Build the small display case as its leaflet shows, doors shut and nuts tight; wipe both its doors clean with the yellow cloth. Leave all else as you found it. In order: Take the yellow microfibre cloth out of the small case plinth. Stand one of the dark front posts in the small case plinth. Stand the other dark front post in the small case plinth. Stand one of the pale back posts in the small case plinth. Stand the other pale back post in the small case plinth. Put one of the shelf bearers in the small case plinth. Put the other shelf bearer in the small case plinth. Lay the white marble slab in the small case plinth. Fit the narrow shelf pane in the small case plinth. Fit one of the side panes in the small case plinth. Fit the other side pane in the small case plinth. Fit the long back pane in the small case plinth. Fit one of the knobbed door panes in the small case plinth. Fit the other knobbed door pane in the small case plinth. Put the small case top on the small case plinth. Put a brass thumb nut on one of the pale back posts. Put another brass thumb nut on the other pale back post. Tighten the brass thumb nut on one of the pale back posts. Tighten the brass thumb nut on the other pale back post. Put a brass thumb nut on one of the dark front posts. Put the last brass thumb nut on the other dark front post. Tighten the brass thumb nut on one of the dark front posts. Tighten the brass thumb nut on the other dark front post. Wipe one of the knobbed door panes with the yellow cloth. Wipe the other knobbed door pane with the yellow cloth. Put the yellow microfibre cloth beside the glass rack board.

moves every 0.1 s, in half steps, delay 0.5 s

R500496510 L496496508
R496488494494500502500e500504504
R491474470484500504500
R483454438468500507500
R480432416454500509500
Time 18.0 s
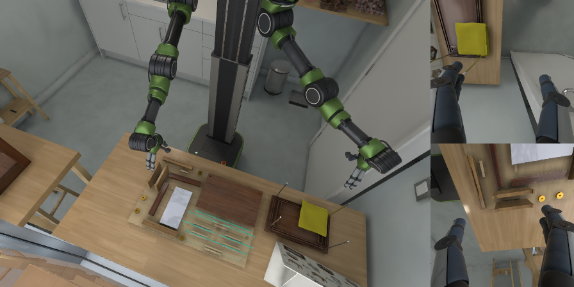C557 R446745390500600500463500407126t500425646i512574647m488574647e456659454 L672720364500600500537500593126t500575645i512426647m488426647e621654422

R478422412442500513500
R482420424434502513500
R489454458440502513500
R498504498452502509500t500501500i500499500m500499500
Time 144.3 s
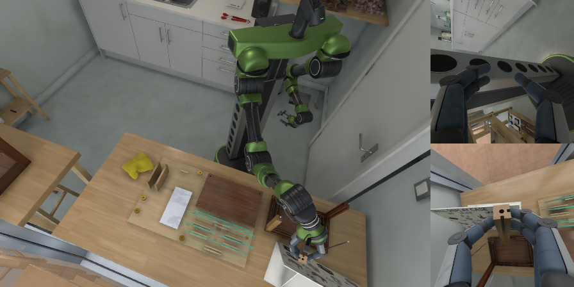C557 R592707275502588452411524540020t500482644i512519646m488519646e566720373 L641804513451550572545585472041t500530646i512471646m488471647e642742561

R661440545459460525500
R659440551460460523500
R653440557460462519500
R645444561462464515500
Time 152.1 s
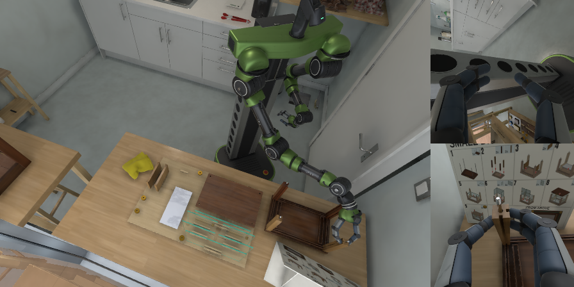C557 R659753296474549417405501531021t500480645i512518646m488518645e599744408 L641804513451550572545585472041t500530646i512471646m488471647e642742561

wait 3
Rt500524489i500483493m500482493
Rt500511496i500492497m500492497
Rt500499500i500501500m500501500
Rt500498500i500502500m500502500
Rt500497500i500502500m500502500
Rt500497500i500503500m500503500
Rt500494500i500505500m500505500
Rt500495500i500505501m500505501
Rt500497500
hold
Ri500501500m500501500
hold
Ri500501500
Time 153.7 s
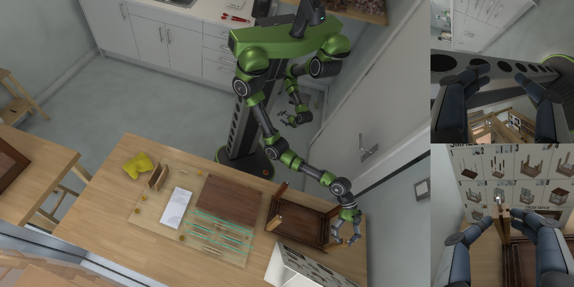C557 R659753296474550417405501531032t500474645i512523646m488523646e599744408 L641804513451550572545585472041t500530646i512471646m488471647e642742561

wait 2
R502492514502500498500
R505486526
R511476542
R513468550502500500500
R501458546502502500500
R483454534502506502500t500504500i500496500m500496500
R456456515504512504500t500505500i500495500
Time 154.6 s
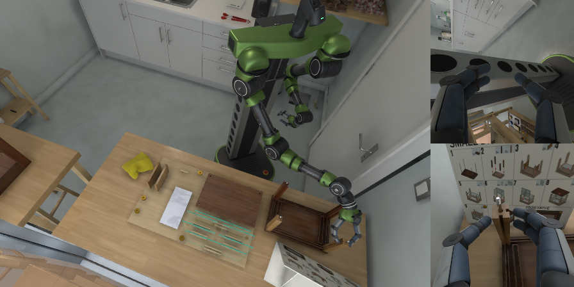C557 R659753296474550417405501531036t500473645i512526647m488526646e599744408 L641804513451550572545585472041t500530646i512471646m488471647e642742561

R432462503506516506500i500495500m500496500
R410472494510518508500t500504500i500495500m500495500
R392480490514520510500t500506498i500495499m500495499
R376486487520520510500t500502500i500498500m500498500
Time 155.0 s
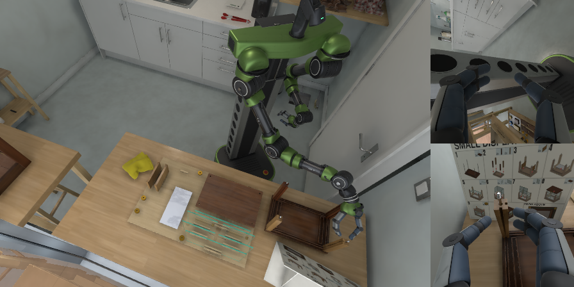C557 R661748303474551418405501531036t500473645i512526647m488526646e599746411 L641804513451550572545585472041t500530646i512471646m488471647e642742561

R360488485526522511500t500506498i500495499m500496499
R346492483530522511500t500498501i500501501m500501501
R334496483534520511500t500499501m500501501
R328502484538516509500m500501501
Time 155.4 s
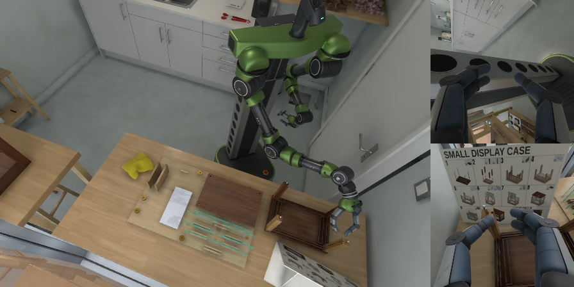C557 R652742304467552421407498538026t500478645i512521647m488521646e598746411 L641804513451550572545585472041t500530646i512471646m488471647e642742561

R326508488540514507500i500501500
R330514494540510507500
R338520501540508507500
R362522505534506505500
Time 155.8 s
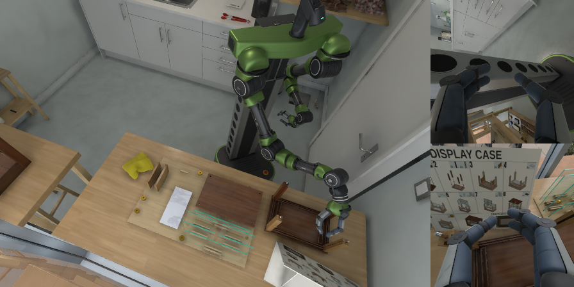C557 R631741302455559433413487547018t500482644i512517646m488518646e593746407 L641804513451550571545585472041t500530646i512471646m488471647e642742561

R390520508528504505500
R430512509518502502500
hold
hold
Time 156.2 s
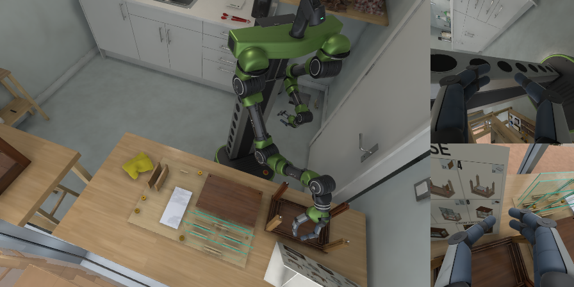C557 R603742299447569450417472549022t500480645i512519647m488519647e584746399 L641804513451550572545585472041t500530646i512471646m488471647e642742561

hold
hold
hold
hold
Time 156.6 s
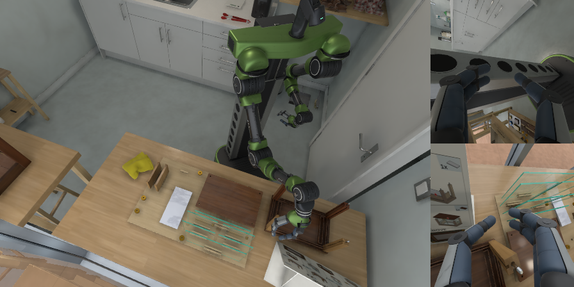C557 R584746300444574463420462546022t500480645i512519647m488519647e576745395 L641804513451550572545585472041t500530646i512471646m488471647e642742561

R500500502
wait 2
R500496502 L500498502
R500490502e500490500 L500490502e500490500
R500478502e500478500 L500478502e500478500
R500464502e500462500 L498464502e502464500
R500450502e500452498 L498452502e502454500
R500438502e502444496 L498440502e500448500
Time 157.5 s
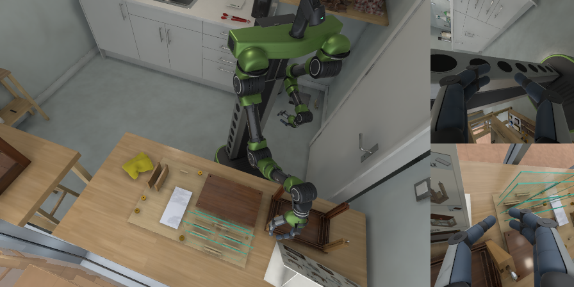C557 R582746300444575465420461545022t500480645i512519647m488519647e575745395 L641804513451550572545585472041t500530646i512471646m488471647e642742561

R500432502e502440494 L500436502e500446500
R498436502e502442496 L500438502e498446500
R498440502e500444498 L500442502e500446500
R498442502e500444498 L500444502e500446500
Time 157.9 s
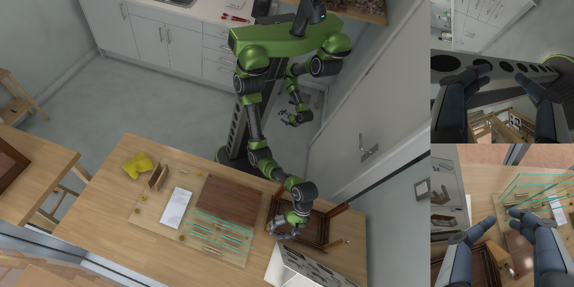C557 R583743300444575465420461545022t500480645i512519647m488519647e575743395 L641801513451550572545585472041t500530646i512471646m488471647e642740561

R500446502e500444500 L500446500e500446498
R500444502e500444500 L500446500e500444498
R500444502e500442500 L498444502e500444498
R498440502e500442498 L498442502e500444500
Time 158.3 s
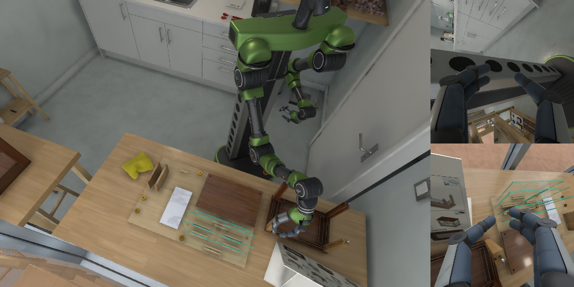C557 R583733300444575465420461545022t500480645i512519647m488519647e575734395 L641791513451550572545584472041t500530646i512471646m488471647e642731561

R498442502e500444500 L498444502e500444500
R498442502e500444500 L500444502e500444500
R500444502e500444500 L500444502e500444498
R500444502e500444500 L500444502e500444498
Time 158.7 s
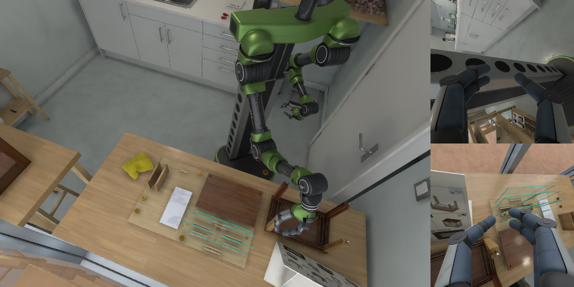C557 R583724300444575465420461545022t500480645i512519647m488519647e575725395 L641782513451550572545584472041t500530646i512471646m488471647e642722561

R500442502e500442500 L500442502e500444500
R500440502e500442498 L498442502e500444500
R498442502e500444498 L498444502e500446500
R498444502e500446500 L498446502e500448500
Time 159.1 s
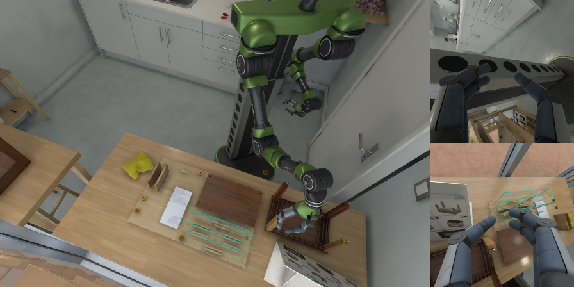C557 R582715300444575465420461545022t500480645i512519647m488519647e575716394 L641773513451550571545585472041t500530646i512471646m488471647e642713561

R498446502e500446500 L500448502e500448498
R500448502e500446502 L500450502e500448498
R500456502e500450504 L500458502e500448496
R500468504e500462504 L500468502e500460496
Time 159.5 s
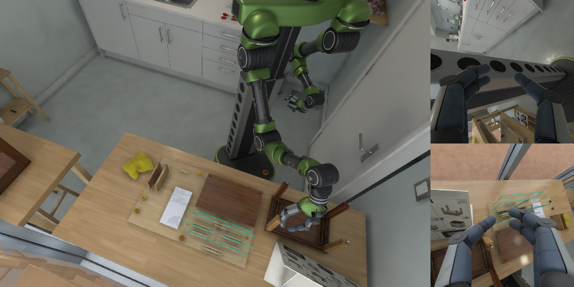C557 R583706300444575465420461545022t500480645i512519647m488519647e575706395 L641764513451550572545584472041t500530646i512471646m488471647e642704561

hold
hold
R498496502
hold
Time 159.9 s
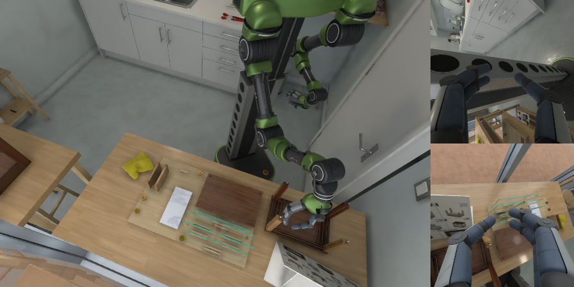C557 R583697300444575465420461545022t500480645i512519647m488519647e575698394 L641755513451550572545585472041t500530646i512471646m488471647e642695561

hold
L498498502
hold
R486506504504500502500
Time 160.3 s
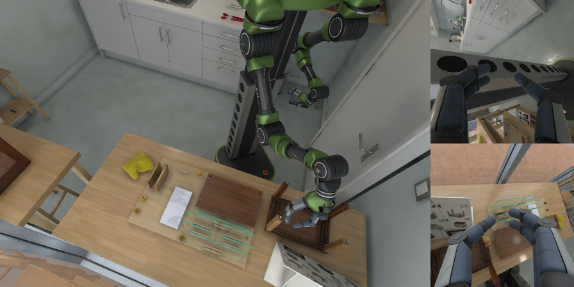C557 R583694300444575465420461545022t500480645i512519647m488519647e575693395 L641751513451550572545585472041t500530646i512471646m488471647e642690561

R464522505510498502500
R430544509518496504500
R394564514526494505500
R368578519532492505500
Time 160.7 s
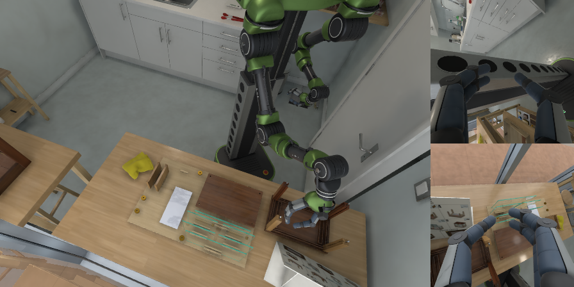C557 R583694300444575465420461545022t500480645i512519647m488519647e575693395 L641751513451550572545585472041t500530646i512471646m488471647e642690561

R353586525536490503500
R347590533538490499500
R345590539536490495500
R347590547532490491500
